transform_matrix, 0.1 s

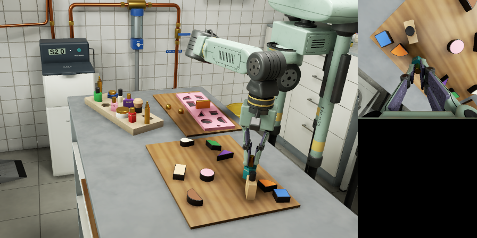R 559 393 72, 0 0 -100, 79 -61 0, 11. Base. Camera 1038 1103 545, -32 -85 -41, -94 33 5
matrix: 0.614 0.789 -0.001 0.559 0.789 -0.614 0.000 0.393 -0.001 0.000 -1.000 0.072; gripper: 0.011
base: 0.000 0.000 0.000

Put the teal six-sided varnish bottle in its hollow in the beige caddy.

matrix: 0.615 0.789 0.000 0.559 0.789 -0.615 0.000 0.393 0.000 -0.001 -1.000 0.083; gripper: 0.000
